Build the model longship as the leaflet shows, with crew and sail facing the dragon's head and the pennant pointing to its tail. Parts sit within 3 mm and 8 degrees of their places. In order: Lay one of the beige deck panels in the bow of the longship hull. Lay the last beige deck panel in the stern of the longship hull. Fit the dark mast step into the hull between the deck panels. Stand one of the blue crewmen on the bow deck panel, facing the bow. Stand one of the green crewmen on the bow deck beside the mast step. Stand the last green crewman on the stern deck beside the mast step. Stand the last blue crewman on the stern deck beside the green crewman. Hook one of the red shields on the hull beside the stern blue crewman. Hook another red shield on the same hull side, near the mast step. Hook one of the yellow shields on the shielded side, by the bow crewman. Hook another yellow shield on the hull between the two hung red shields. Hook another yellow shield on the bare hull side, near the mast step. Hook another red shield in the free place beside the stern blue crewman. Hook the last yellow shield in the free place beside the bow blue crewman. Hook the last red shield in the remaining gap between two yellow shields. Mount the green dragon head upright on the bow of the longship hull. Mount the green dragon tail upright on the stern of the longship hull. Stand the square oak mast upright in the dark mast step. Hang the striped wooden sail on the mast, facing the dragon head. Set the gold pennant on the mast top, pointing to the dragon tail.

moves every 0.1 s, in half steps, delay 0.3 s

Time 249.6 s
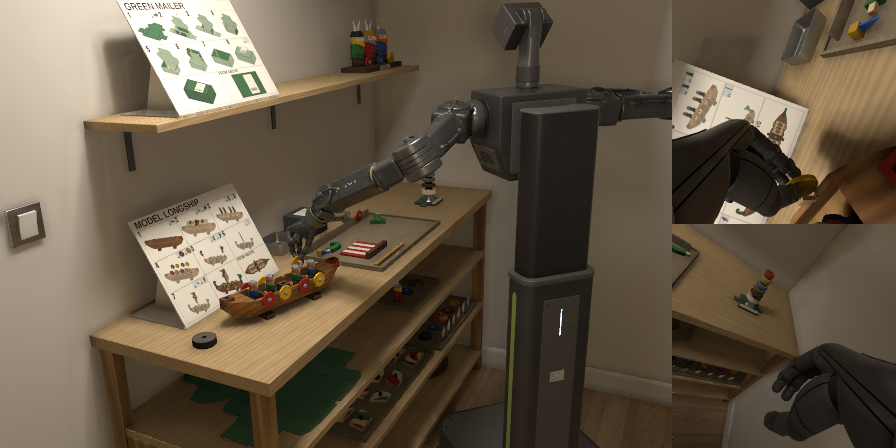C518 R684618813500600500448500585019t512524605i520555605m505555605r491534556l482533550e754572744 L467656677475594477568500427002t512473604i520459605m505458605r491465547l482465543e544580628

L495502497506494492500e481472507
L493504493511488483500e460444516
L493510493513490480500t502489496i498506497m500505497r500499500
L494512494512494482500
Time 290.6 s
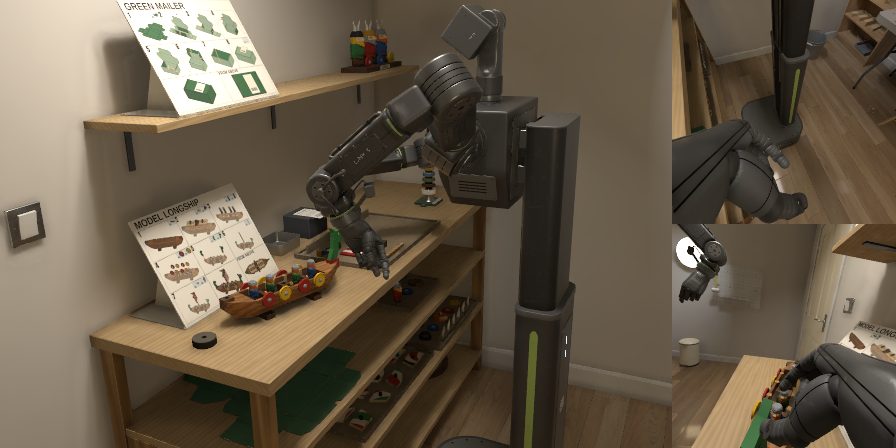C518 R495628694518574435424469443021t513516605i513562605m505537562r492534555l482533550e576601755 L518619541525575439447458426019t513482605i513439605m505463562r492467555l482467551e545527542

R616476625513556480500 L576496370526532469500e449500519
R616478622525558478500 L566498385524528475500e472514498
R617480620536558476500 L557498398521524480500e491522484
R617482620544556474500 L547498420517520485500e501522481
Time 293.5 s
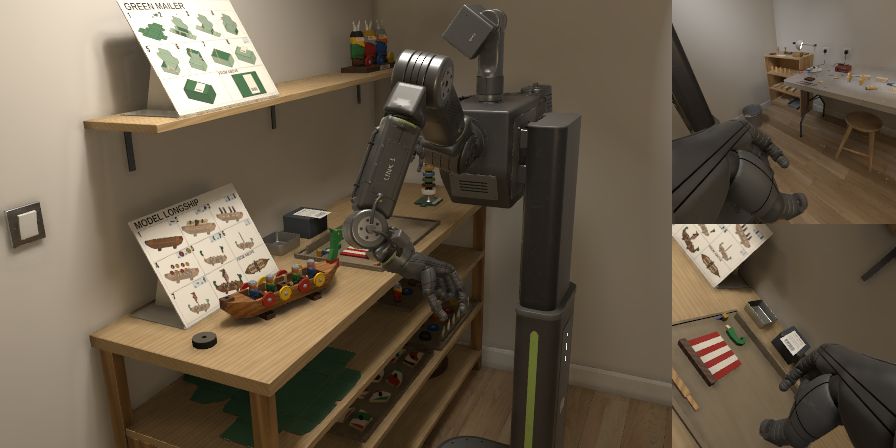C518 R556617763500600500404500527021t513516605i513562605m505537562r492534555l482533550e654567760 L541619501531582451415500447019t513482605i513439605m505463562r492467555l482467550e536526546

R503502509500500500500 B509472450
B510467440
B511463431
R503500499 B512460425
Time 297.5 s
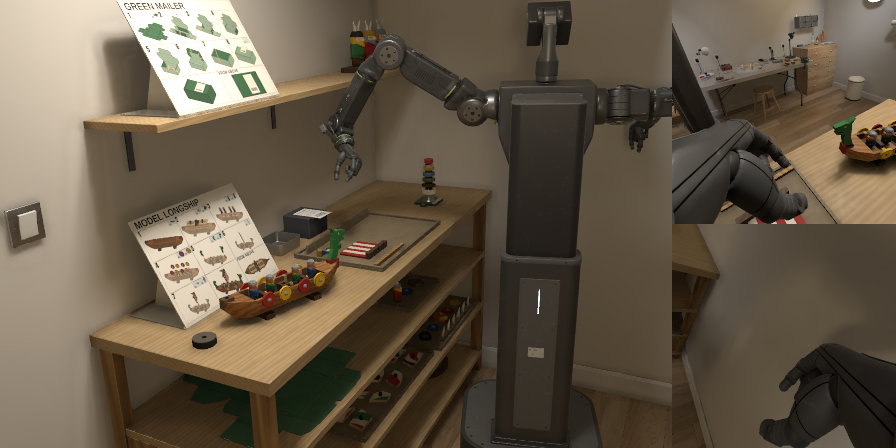C518 R755618806500600500498500600021t513516605i513562605m505537562r492534555l482533550e780567711 L500618746462582457425500566019t513482605i513439605m505463562r492467555l482467550e541526764

L496520499
L491544499
L486574500
L480600501
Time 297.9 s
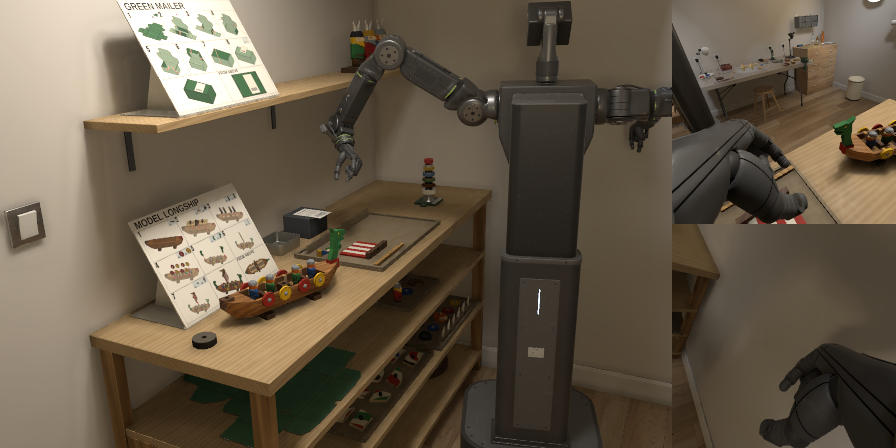C518 R755618805500600500498500600021t513516605i513562605m505537562r492534555l482533550e780567711 L500619746462582457425500566019t513482605i513439605m505463562r492467555l482467550e541527764

L474624502
L472640503
L473640501
L476630500502500501500
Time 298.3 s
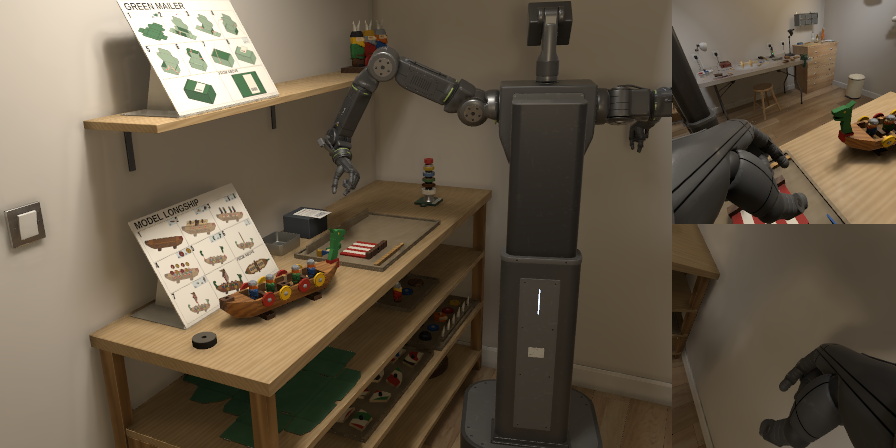C518 R755618805500600500498500600021t513516605i513562605m505537562r492534555l482533550e780567711 L497635746462582456425500566019t513482605i513439605m505463562r492467555l482467550e534540767

L480610501
L483592500
L488570499
L493552500500500500500
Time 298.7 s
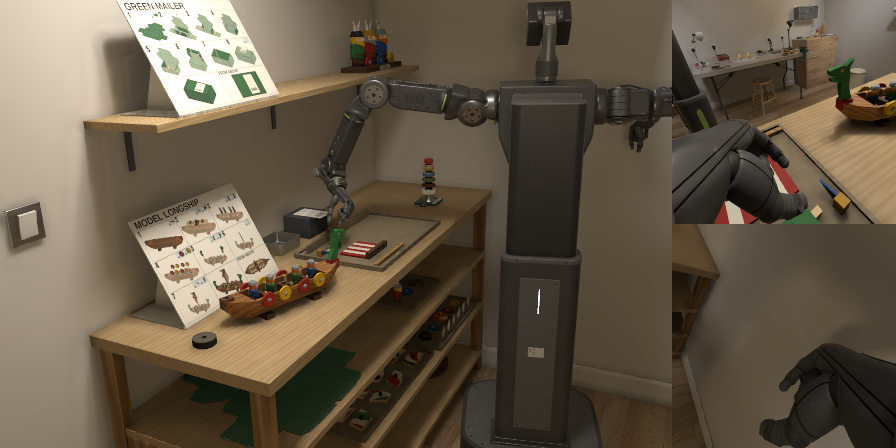C518 R755618806500600500498500600021t513516605i513562605m505537562r492534555l482533550e780567711 L492658746463582456424500565019t513482605i513439605m505463562r492467555l482467550e529562773

L497530501
hold
L501502498
hold
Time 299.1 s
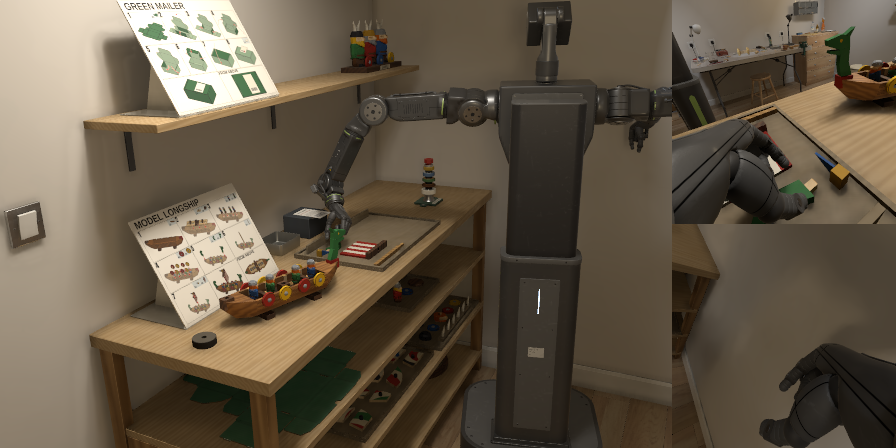C518 R755618806500600500498500600021t513516605i513562605m505537562r492534555l482533550e780567711 L490669746463582456424501565019t513482605i513439605m505463562r492467555l482467550e529573776

hold
L499514497
L501528496502502501500
L502536497
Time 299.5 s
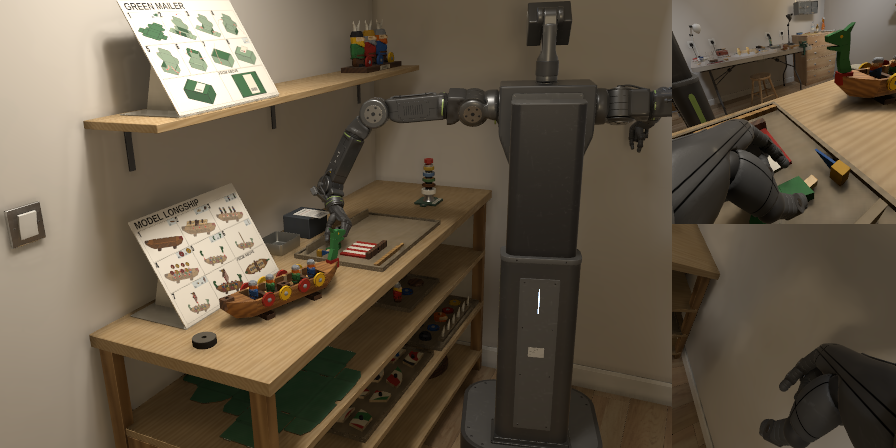C518 R755618805500600500498500600021t513516605i513562605m505537562r492534555l482533550e780567711 L490669746463582456424500565019t513482605i513439605m505463562r492467555l482467550e529574776

L501532498
L501520498
hold
hold
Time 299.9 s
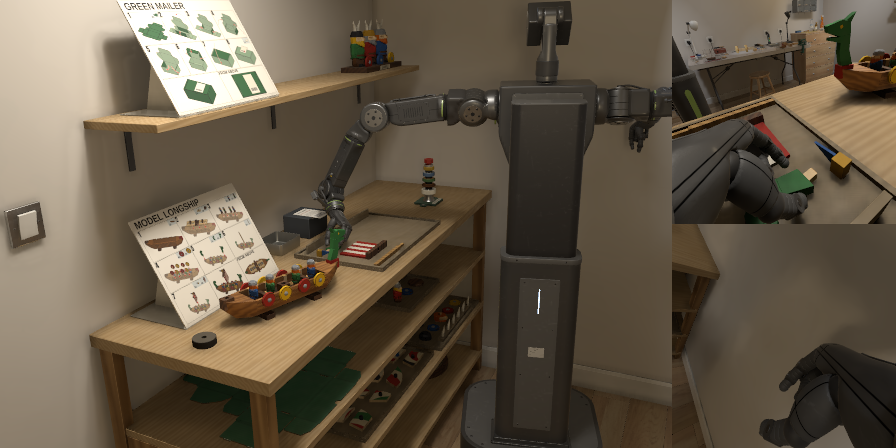C518 R755618805500600500498500600021t513516605i513562605m505537562r492534555l482533550e780567711 L490674746462582457425500566019t513482605i513439605m505463562r492467555l482467550e530578777

hold
Lt499497500i499501500
Lt500495500i500507500
Lt500495500i500510500
Lt500495500i500504500
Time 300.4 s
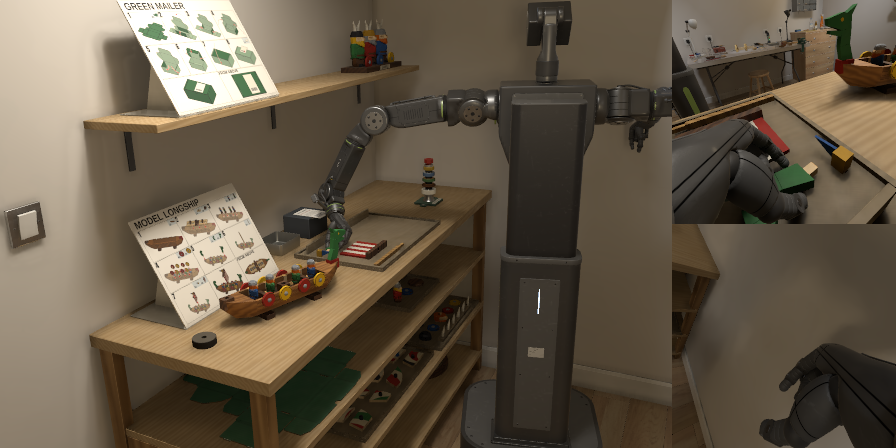C518 R755618805500600500498500600021t513516605i513562605m505537562r492534555l482533550e780567711 L490675746462582457425500566018t513482605i513439605m505463562r492467555l482467550e530580777

Lt499496500i500504500
Lt500497499i500503499
Lt500494498i501508498m500500498r500499498l500500498
Lt501493498m500500497r500500497l501500498
L501498498t501492498i501508498l501500498
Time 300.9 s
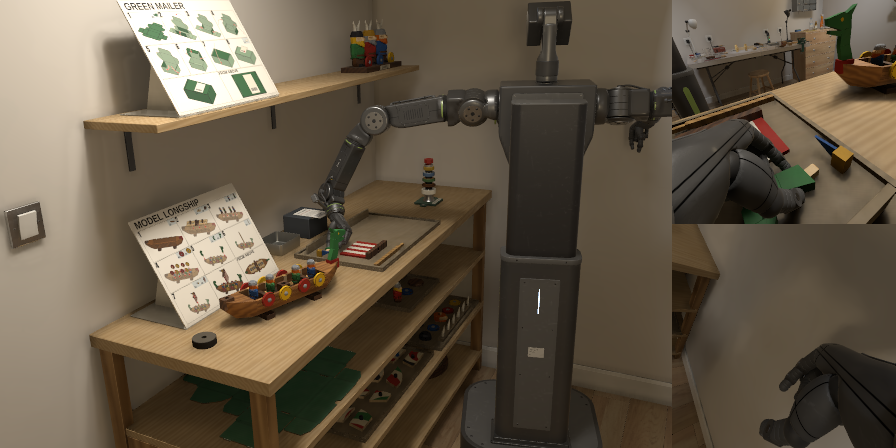C518 R755618805500600500498500600021t513516605i513562605m505537562r492534555l482533550e780567711 L490675746462582457425500566010t513477605i513445606m505463562r492467555l482467550e530580777

L501488498m500500497r500500498l501500498
L500472500r500500498l500500498
L500452500m500500497r500500498l500500498
L500432500
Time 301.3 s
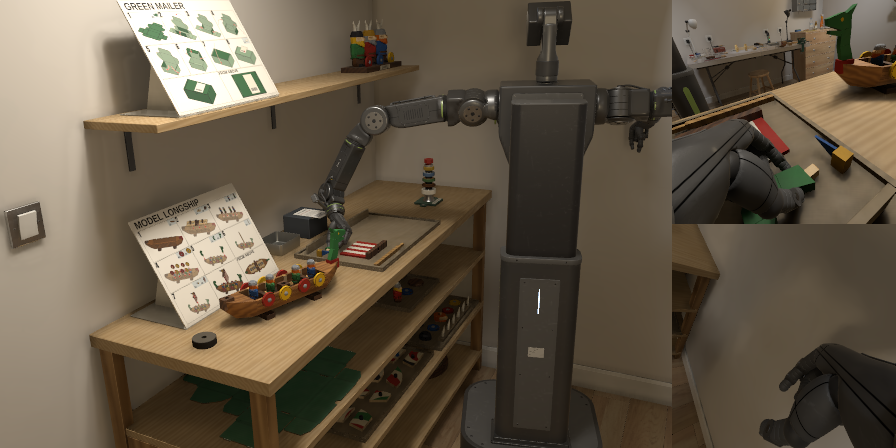C518 R755618805500600500498500600021t513516605i513562605m505537562r492534555l482533550e780567711 L490675746462582457425500566009t513477604i513447605m505463559r492467553l483467547e530579777

L501414498m500500497r500500498l500499498
L501404498
L501406498
L499416497m500499499r499499499l500499499
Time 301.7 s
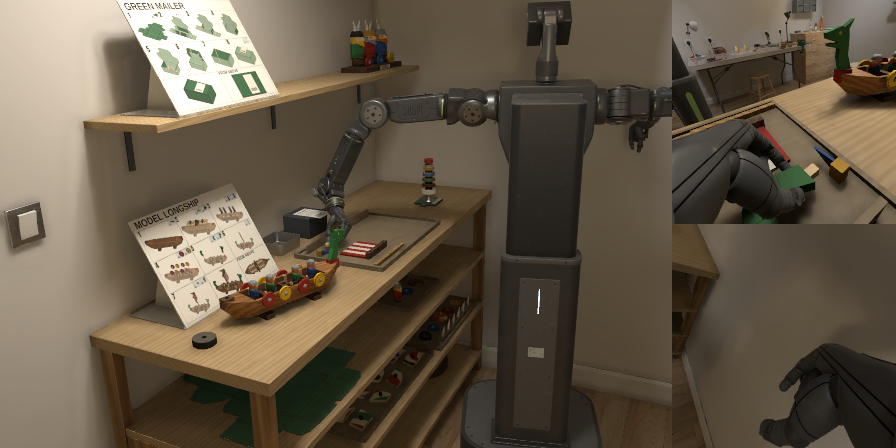C518 R755618806501600500498500600021t513516605i513562605m505537562r492534555l482533550e780567711 L490667746462582457425499566009t513477604i513447605m505463556r492467550l482467545e529568775

L499430497
L499446497
L499466497
Lr500499499
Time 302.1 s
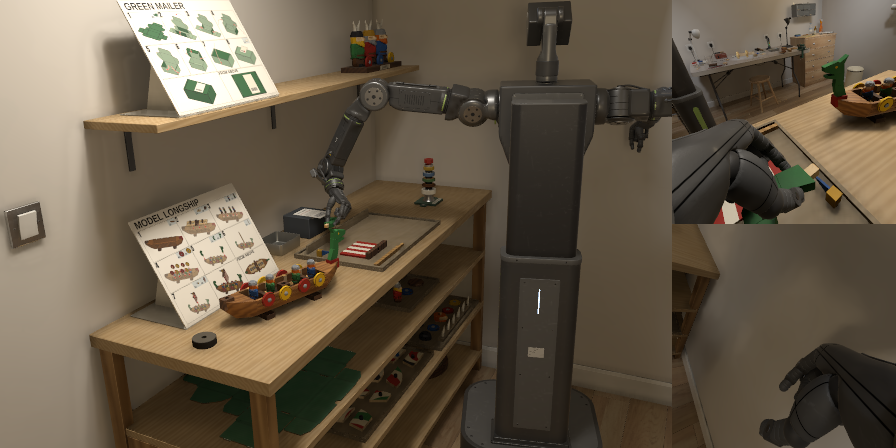C518 R755618805501600500498500600021t513516605i513562605m505537562r492534555l482533550e780567711 L490651746462582457425499566009t513477604i513446605m505463554r492466549l482466544e530555771

hold
hold
hold
B496502502
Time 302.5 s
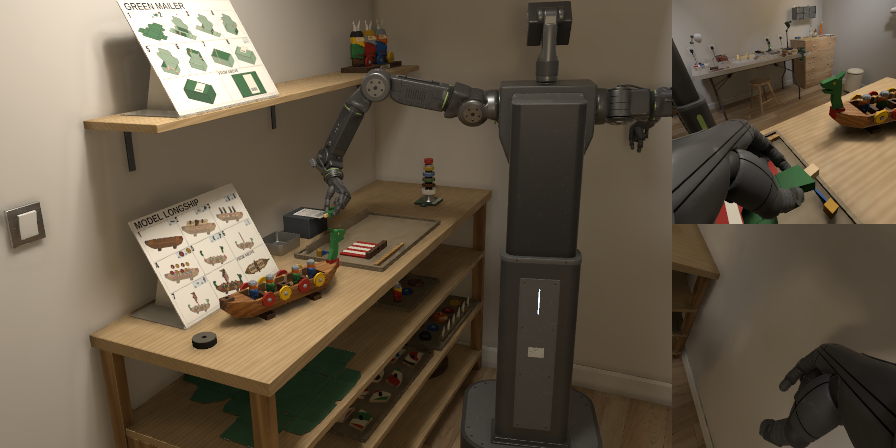C518 R755618805500600500498500600021t513516605i513562605m505537562r492534555l482533550e780567711 L490645746462582457425500566010t513477604i513446605m505462554r491465548l482465543e530551770

B488506505
L499500497 B479510508
B471514512
B463518515
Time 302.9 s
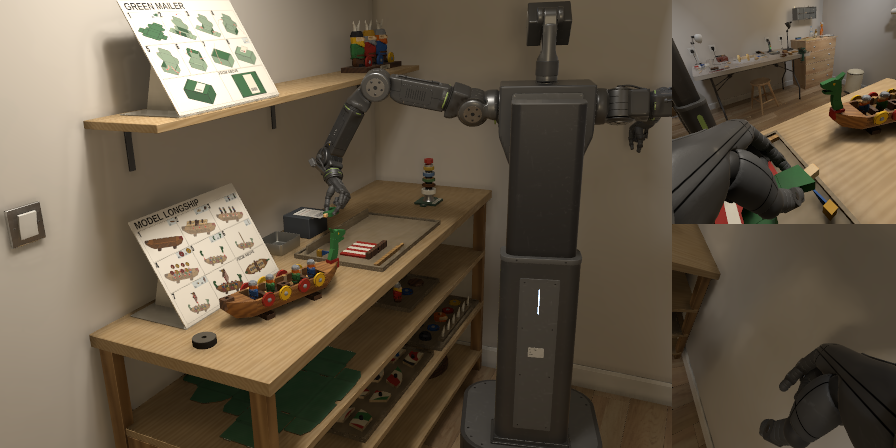C518 R754618805500600499498501600021t513516605i513562605m505537562r492534555l482533550e779567711 L489645744462582457424500565010t513477604i513446605m505462554r492465548l482465543e529551767

B456522518
B450524520
B445526523
B440528525
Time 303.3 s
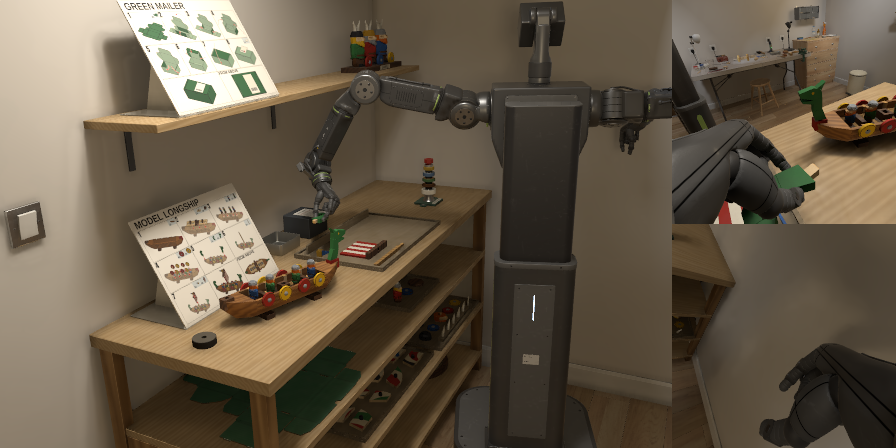C518 R740618796500600500494500600021t513516605i513562605m505537562r492534555l482533550e769567703 L478645724464582455422500562010t513477604i513446605m505462554r492465548l482465543e517551750

B437530526
B435531526
B435531526
B436531526
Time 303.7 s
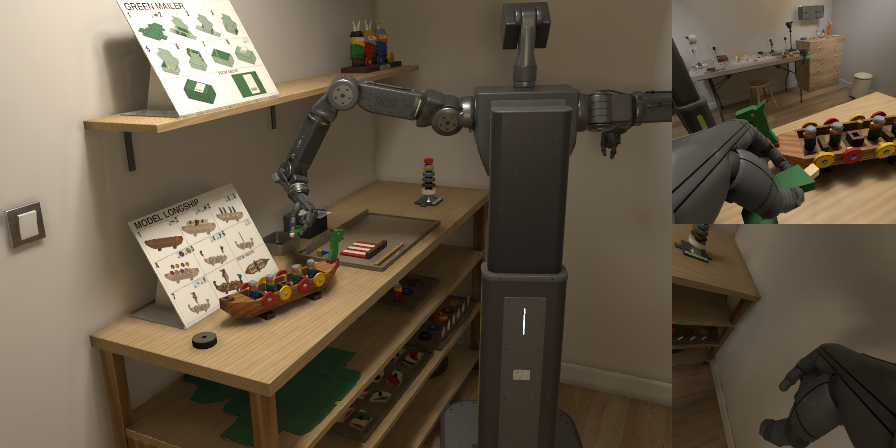C518 R718618781500600500487500599021t513516605i513562605m505537562r492534555l482533550e753567690 L461645691467582453417500557010t513477604i513446605m505462554r492465548l482465543e498551719

B438530526
B441528525
B445526523
B450524520
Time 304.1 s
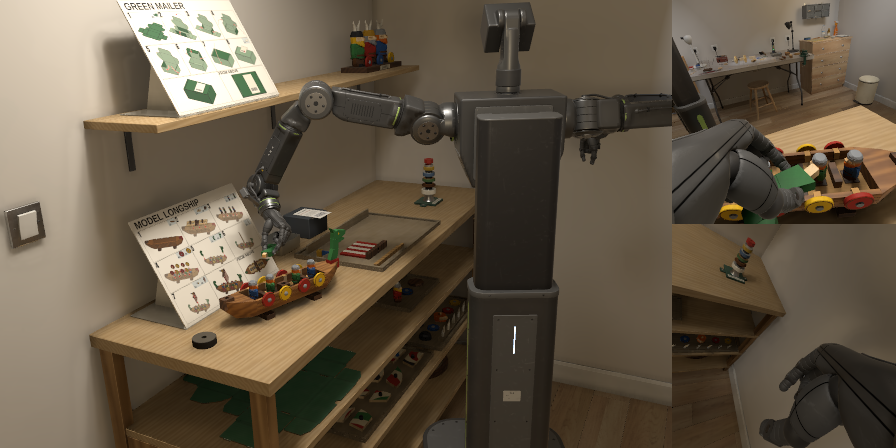C518 R694617763501600500479500598021t513516605i513562605m505537562r492534555l482533550e737567675 L445646653471582451413500550010t513477604i513446605m505462554r492465548l482465543e481551684

B456521518
B463518515
B471514512
B479510508
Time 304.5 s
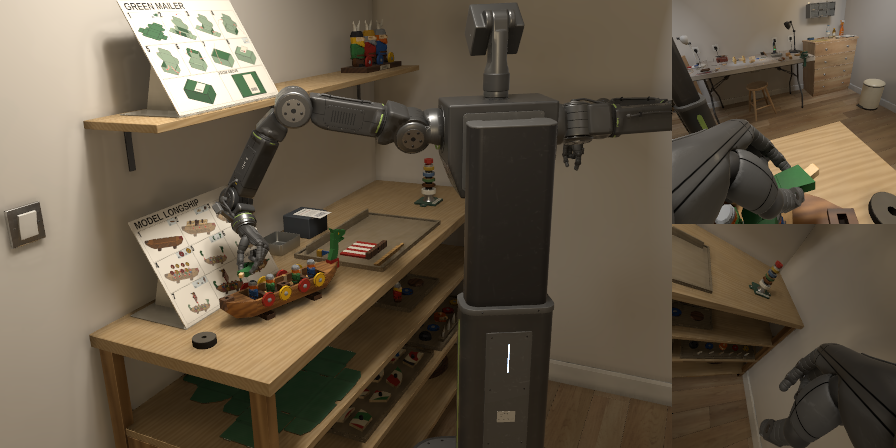C518 R677617746501600500473500596021t513516605i513562605m505537562r492534555l482533550e725567662 L435646622474582449411500545010t513477604i513446605m505462554r492465548l482465543e469551655

B488506505
hold
hold
hold
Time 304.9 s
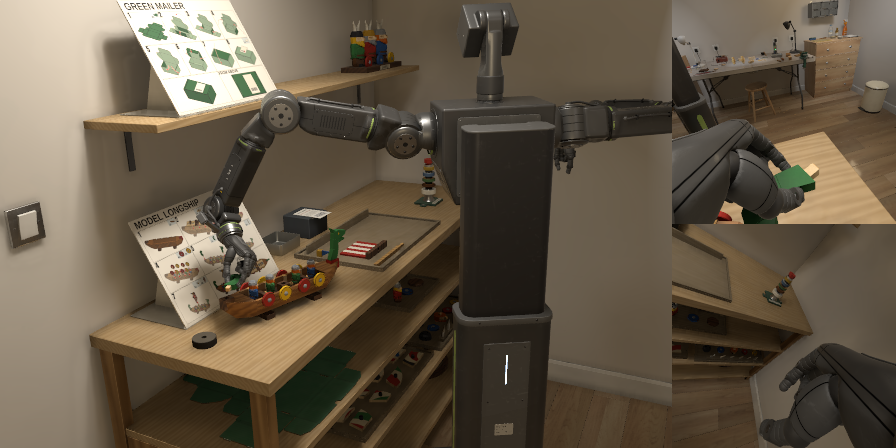C518 R670617739501600500471500596021t513516605i513562605m505537562r492534555l482533550e720567656 L432646608476582448409500542010t513477604i513446605m505462554r492465548l482465543e464551642

hold
hold
hold
hold
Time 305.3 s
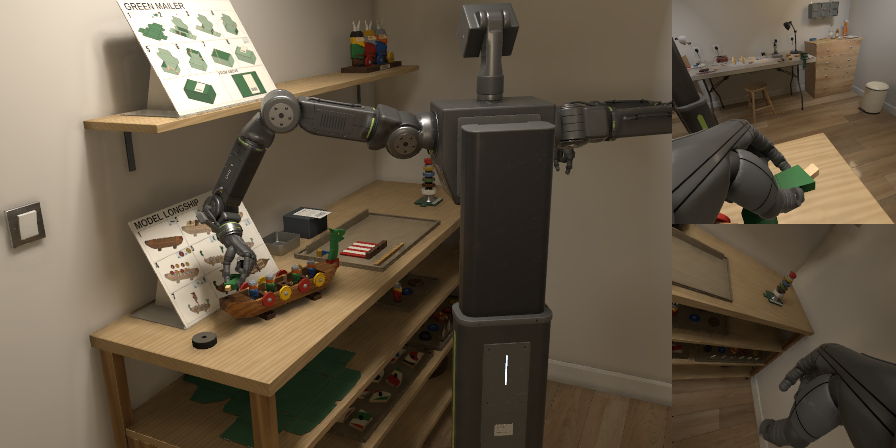C518 R670618740500600500470500596021t513516605i513562605m505537562r492534555l482533550e720567656 L432645609476582448409500542010t513477604i513446605m505462554r492465548l482465543e464551642

hold
hold
L498496499496492509500
L494492498488484521500
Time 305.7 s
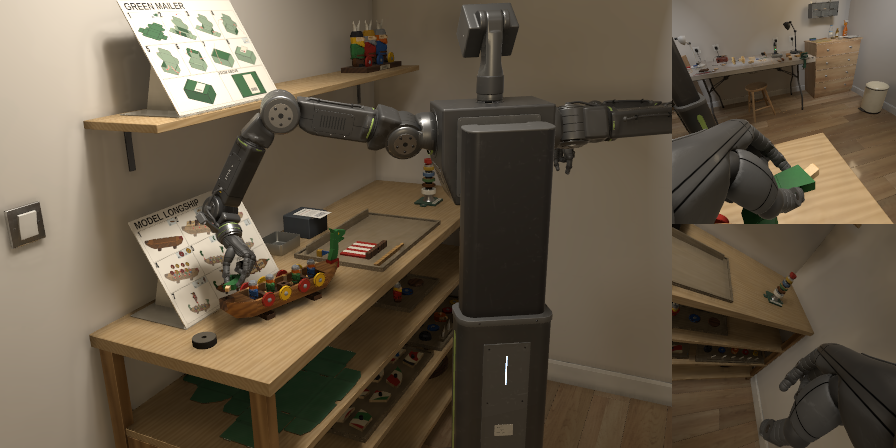C518 R670617740501600500470500596021t513516605i513562605m505537562r492534555l482533550e720567656 L432646608476582448409500542010t513477604i513446605m505462554r492465548l482465543e464551642

L489488498481470535500
L487484498476462546500
L487482498472452559500
L488480499470446566500
